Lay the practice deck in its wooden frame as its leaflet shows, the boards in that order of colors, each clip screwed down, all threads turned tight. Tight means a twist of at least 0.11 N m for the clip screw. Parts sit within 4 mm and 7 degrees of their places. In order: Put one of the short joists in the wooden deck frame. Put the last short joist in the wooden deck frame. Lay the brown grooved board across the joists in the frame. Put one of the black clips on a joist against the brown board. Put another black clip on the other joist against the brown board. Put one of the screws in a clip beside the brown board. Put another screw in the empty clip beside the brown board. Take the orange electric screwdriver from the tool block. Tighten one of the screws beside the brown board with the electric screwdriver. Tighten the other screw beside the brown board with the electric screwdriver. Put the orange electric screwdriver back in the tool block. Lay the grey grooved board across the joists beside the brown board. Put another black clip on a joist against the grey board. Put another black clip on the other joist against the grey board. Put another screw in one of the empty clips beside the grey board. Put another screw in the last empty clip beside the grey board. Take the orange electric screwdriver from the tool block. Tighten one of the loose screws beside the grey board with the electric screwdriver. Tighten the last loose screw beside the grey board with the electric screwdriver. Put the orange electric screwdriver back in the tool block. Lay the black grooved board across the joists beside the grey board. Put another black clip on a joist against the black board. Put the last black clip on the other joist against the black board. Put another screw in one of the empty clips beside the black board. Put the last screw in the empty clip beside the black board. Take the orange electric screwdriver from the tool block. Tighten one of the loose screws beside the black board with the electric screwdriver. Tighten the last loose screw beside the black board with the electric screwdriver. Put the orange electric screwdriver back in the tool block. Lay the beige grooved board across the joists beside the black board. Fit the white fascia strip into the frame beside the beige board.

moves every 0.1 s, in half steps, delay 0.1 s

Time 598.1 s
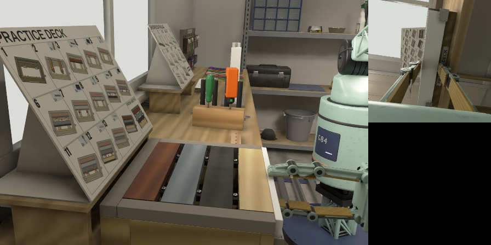C516 R547581414401500516500600500061e641474449

hold
R506500499
R515500497
R526498496
R534494495
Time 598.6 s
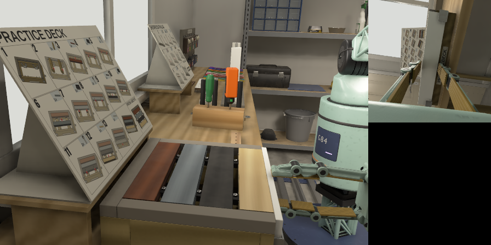C516 R550581413401500516500600500061e643474449

R540480495
R545464494
R545448494
R541440493500502500529
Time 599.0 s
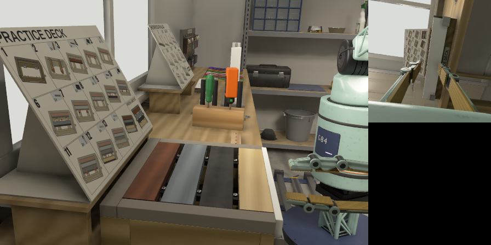C516 R561572412401500515500600500061e650468450

R532450495
R519468496
R508488500
R502496499
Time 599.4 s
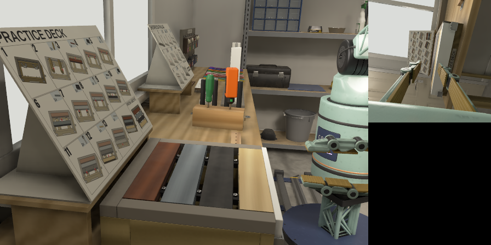C516 R565566411401500516500600500061e654461452

hold
hold
hold
hold
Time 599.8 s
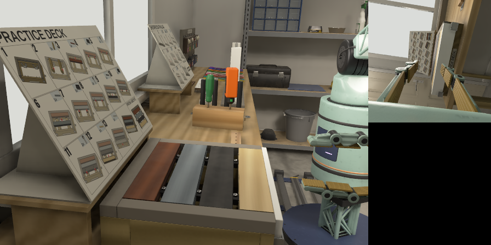C516 R565566411401500516500600500090e654462452

hold
hold
hold
hold
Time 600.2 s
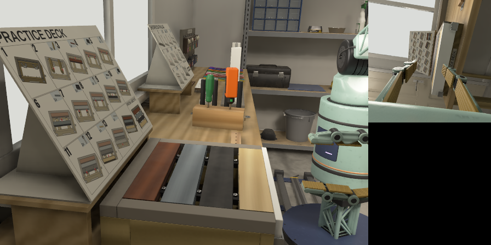C516 R565566411401500516500600500090e654462452

hold
hold
hold
hold
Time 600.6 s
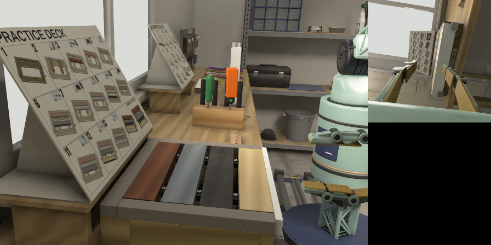C516 R565566411401500516500600500090e654462452

done
